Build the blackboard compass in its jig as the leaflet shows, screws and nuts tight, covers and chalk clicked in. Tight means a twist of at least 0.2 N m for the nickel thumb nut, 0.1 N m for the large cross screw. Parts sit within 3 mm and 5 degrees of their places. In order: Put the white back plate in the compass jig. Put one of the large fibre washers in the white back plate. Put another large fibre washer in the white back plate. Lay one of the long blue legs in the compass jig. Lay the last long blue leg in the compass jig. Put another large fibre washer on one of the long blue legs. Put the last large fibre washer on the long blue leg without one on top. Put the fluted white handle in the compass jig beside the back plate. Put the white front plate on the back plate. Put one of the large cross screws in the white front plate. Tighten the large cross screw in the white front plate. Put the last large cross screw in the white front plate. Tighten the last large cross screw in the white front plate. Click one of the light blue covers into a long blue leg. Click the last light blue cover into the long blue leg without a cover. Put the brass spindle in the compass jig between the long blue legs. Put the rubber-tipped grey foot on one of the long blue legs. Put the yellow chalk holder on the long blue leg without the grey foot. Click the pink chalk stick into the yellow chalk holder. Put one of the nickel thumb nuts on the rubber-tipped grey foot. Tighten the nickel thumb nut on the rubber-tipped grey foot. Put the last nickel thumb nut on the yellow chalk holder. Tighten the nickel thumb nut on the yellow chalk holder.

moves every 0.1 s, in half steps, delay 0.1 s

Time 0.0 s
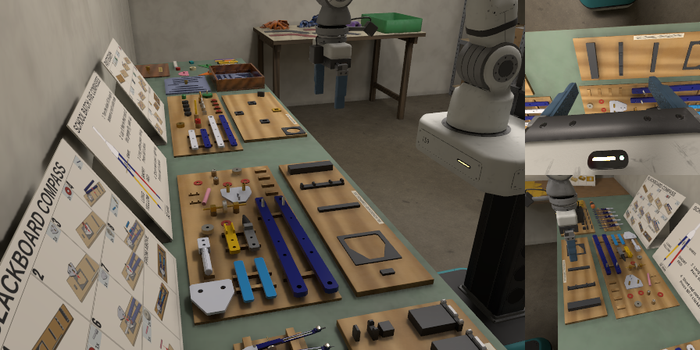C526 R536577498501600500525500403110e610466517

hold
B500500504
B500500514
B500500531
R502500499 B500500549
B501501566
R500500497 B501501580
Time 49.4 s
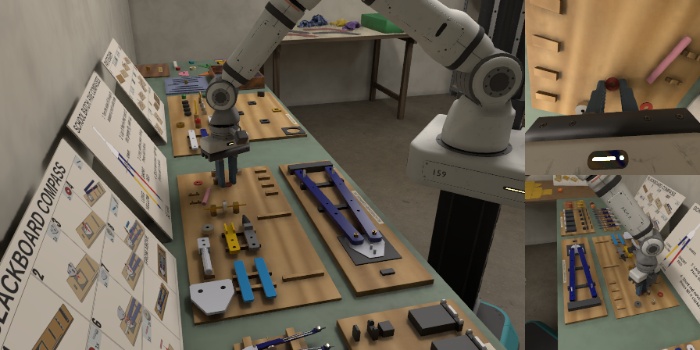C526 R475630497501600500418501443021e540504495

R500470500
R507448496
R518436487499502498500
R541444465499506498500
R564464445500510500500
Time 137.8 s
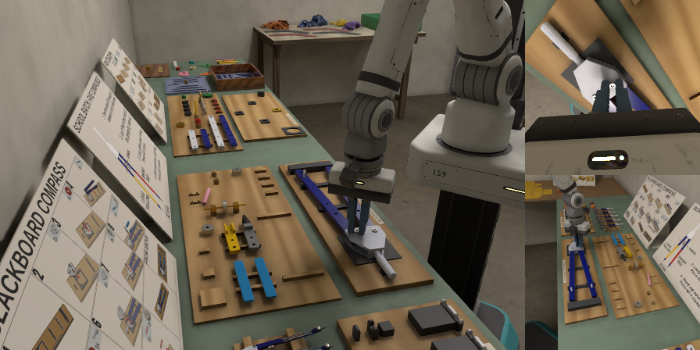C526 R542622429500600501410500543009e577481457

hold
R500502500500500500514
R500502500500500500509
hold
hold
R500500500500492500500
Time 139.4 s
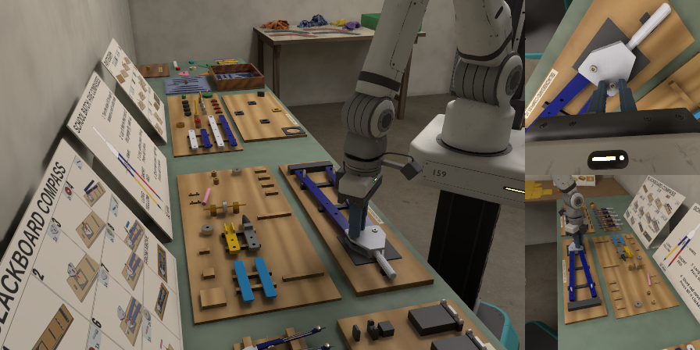C526 R542622429501600500468500405018e577481457

R500498500500384500500
R500498500500382500500
R500500500500382500500
R501500502501382502500
R501500502501382502500
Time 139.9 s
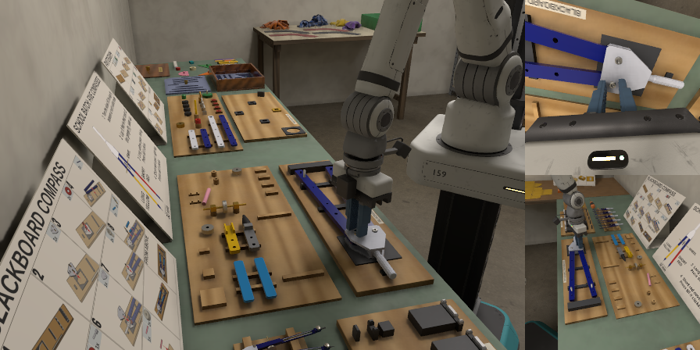C526 R542622429501600500567500426018e577481457

R500500500500384500500
R500500500500384500500
R500500500500382500500
R500500500500382500500
R500500500500382500500
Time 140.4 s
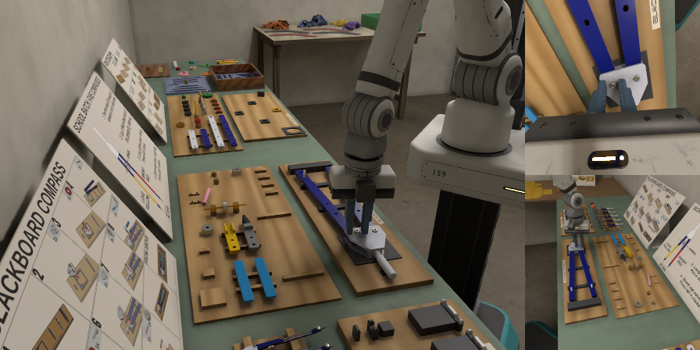C526 R543622429500600500598500522018e577481457

R500500500500382500500
R500498500500384500500
R500498500500384500500
R500500500501382502500
R500500500501382502500
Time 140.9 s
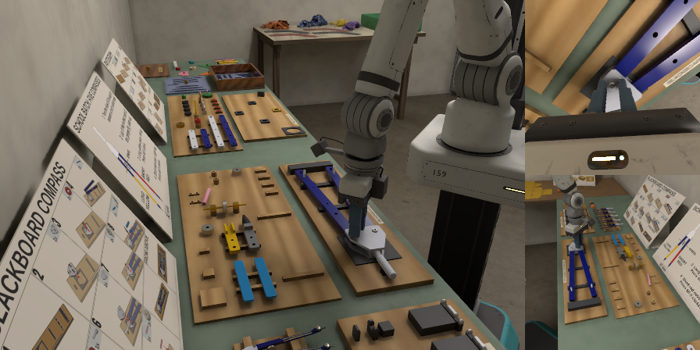C526 R542622429501600500529499596018e577481457

R500500500500390500500
R500500500499430498500
R500500500500472500500
hold
hold
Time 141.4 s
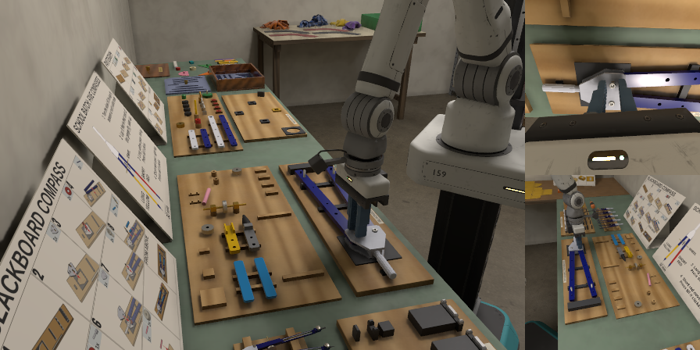C526 R542622429500600501467499594018e577481457

R500500500500502500482
hold
hold
hold
R500498500500508500500
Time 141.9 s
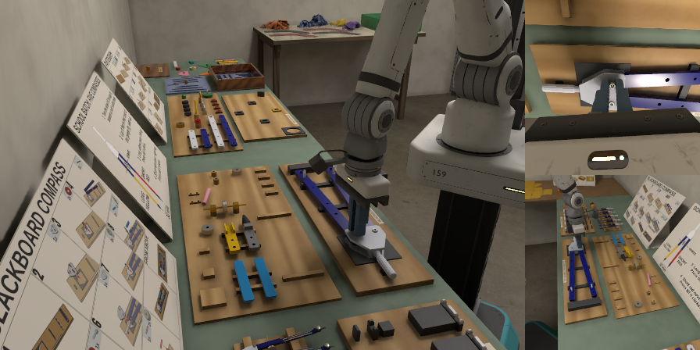C526 R542622429500600501467499595010e577481457

R500498500500546500500
R500500500500588500500
R500500500500612500500
R500500500500618500500
R500500500498618501500
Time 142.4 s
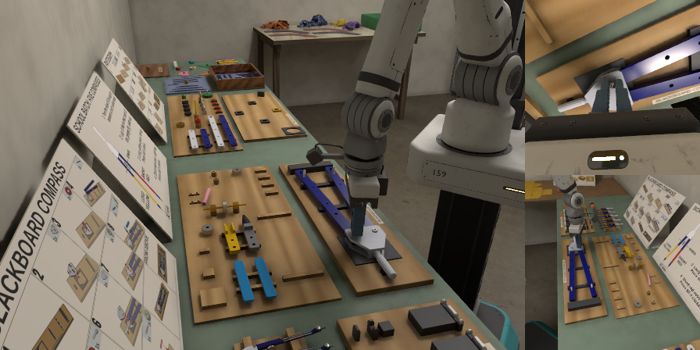C526 R542622429500600501530499596009e577481457

R500500500498618501500
R500500500500618500500
R500500500500616500500
R500500500500616500500
R500500500500618500500
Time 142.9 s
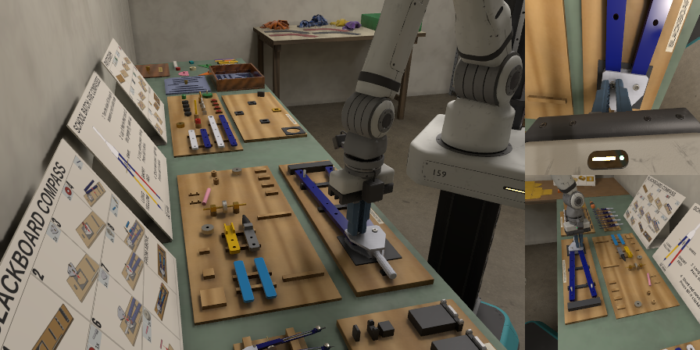C526 R542622429500600501598500521009e577481457

R500500500499618498500
R500500500500618500500
R500500500500618500500
R500500500500618500500
R500500500498616501500
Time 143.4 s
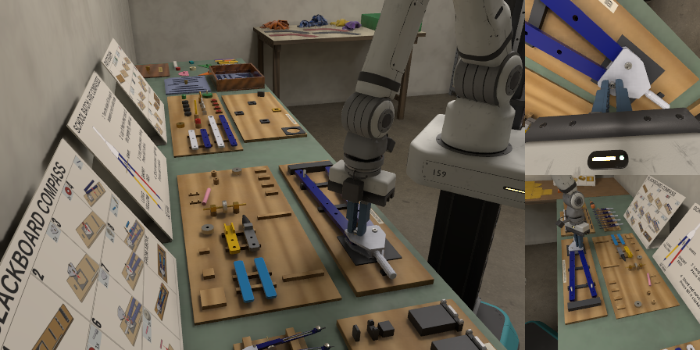C526 R542622429501600501566500425009e577481457

R500500500498616501500
R500500500500618500500
R500500500500618500500
R500500500500618500500
R500500500498618501500
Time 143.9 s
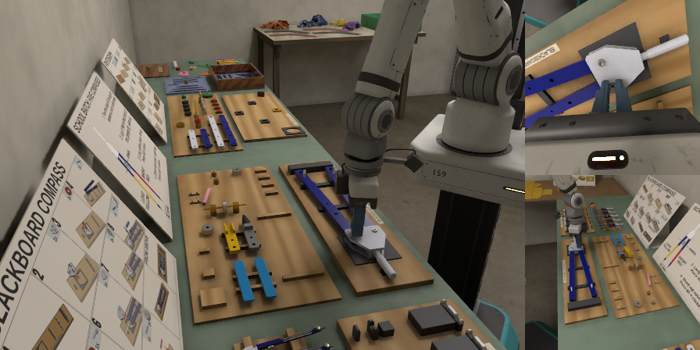C526 R542622429500600501458501409009e577481456

R500500500498618501500
R500500500500616500500
R500500500500616500500
R500500500500618500500
R500500500498618501500
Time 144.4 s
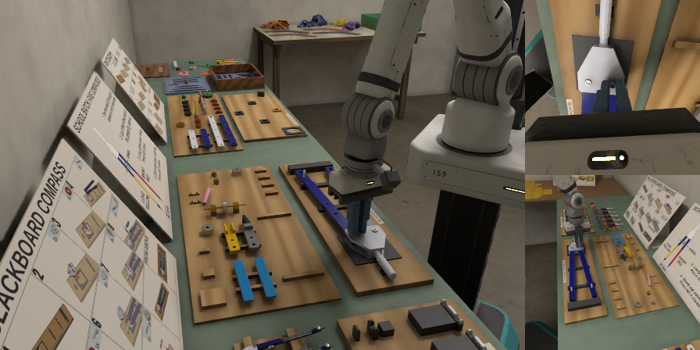C526 R542622429500600501402501482009e577481456

R500500500498610501500
R500500500500570500500
R500500500500528500500
hold
hold
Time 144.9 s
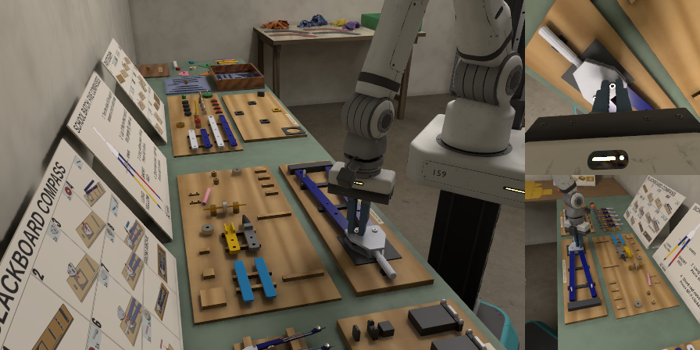C526 R542622429500600501410500544009e577481457

R500500500500500500514
R500500500500500500509
hold
hold
hold
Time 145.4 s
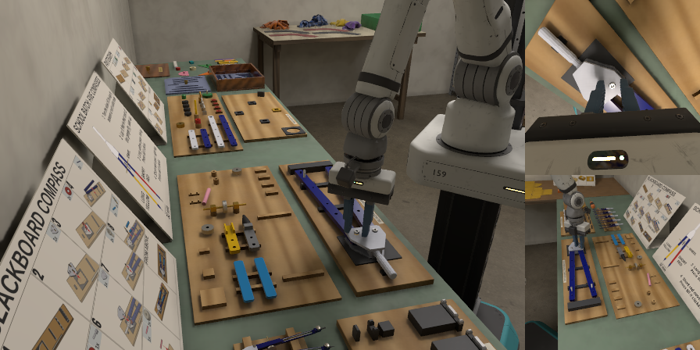C526 R542622429500600501410500544018e577481456

hold
R501500502500492500500
R501500502500452500500
R500500500500410500500
R500498500500388500500
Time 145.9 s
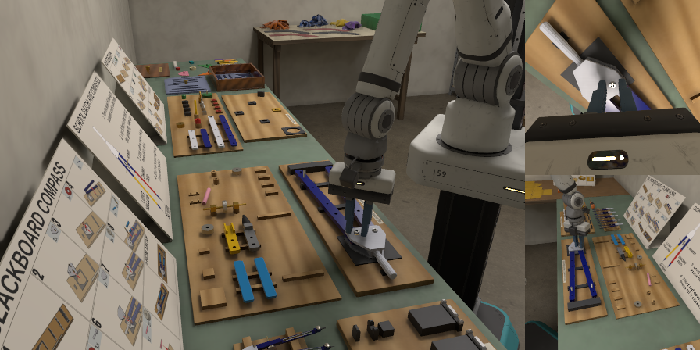C526 R543622429500600501403500523018e577481457

R500500500500384500500
R500500500500382500500
R500500500500382500500
R500498500500382500500
R500500500502382499500
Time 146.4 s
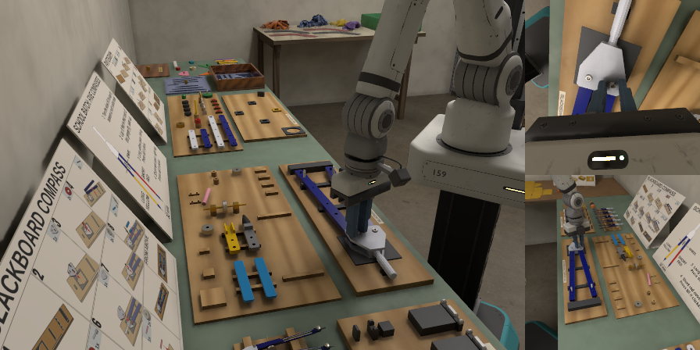C526 R542622429500600500432500427018e577481457

R500500500502384499500
R500500500500384500500
R500498500500382500500
R500500500500382500500
R500500500500382500500
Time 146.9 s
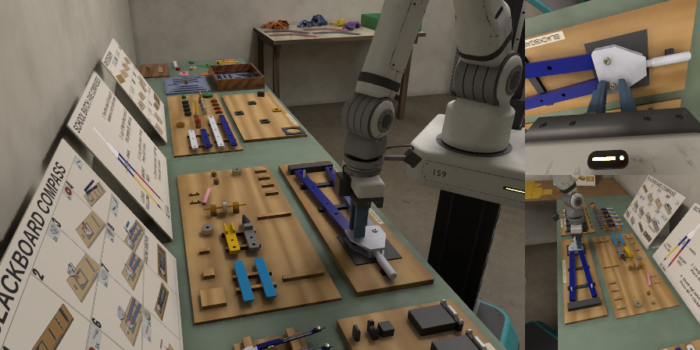C526 R542622429500600501530500405018e577481457

R500500500500382500500
R500498500500382500500
R500500500500384500500
R498500501500384500500
R500500503500382500500
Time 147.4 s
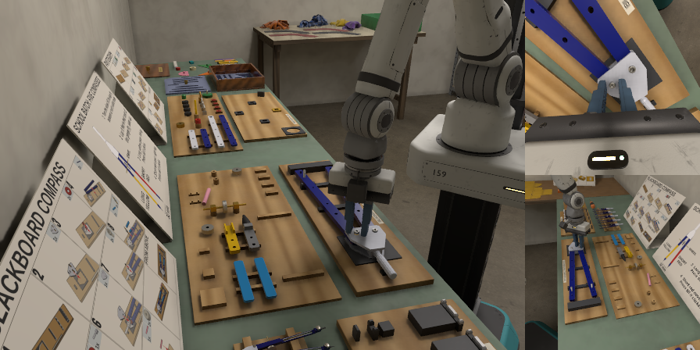C526 R542622429501600500598500479018e577481457

R500500500500382500500
R500500500501382502500
R500500500501382502500
R500498500500384500500
R500498500500384500500
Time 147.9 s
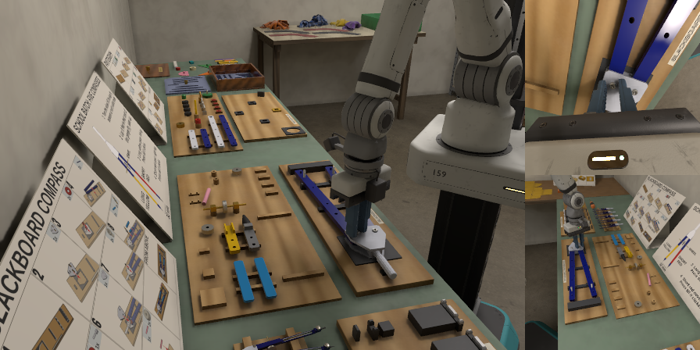C526 R542622429500600501566499575018e577481457

R500500500500382500500
R501500502500382500500
R500500500500390500500
R500500500500430500500
R500500500500472500500
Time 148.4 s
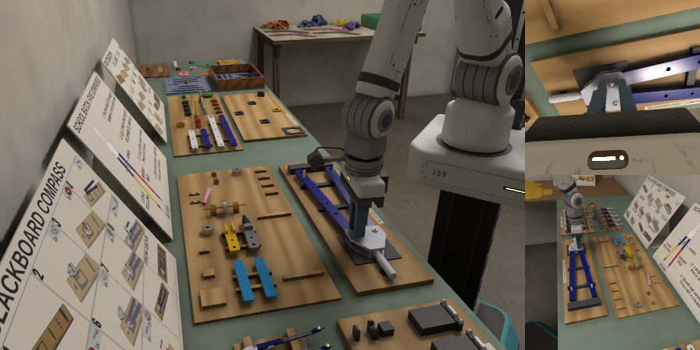C526 R542622429500600501472499596018e577481457

hold
hold
R500500500500502500482
hold
R500500500500500500500
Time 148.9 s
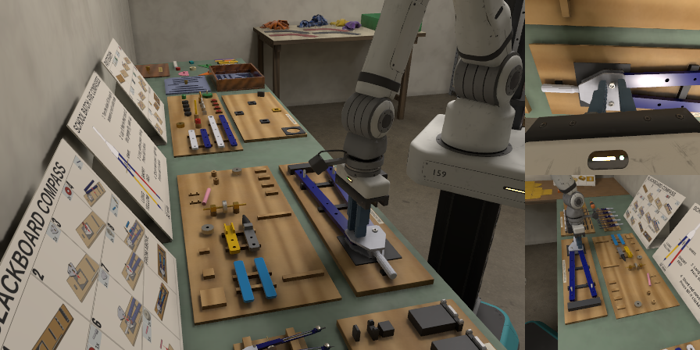C526 R542622429500600501467499595010e577481457

hold
R500498500500508500500
R500498500500546500500
R500500500500590500500
R500500500500612500500
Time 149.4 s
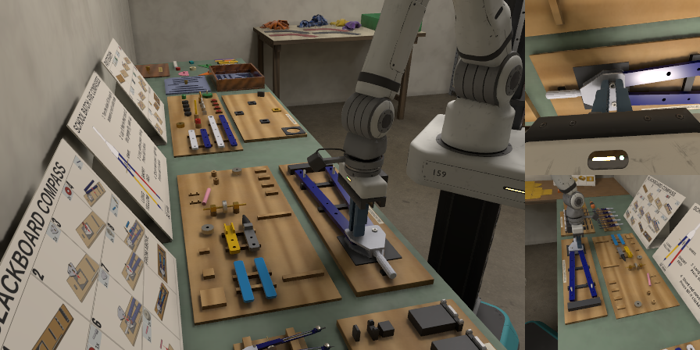C526 R542622429500600501499499600009e577481457

R500498500500616500500
R500498500500618500500
R500500500500618500500
R500500500500618500500
R500498500500618500500
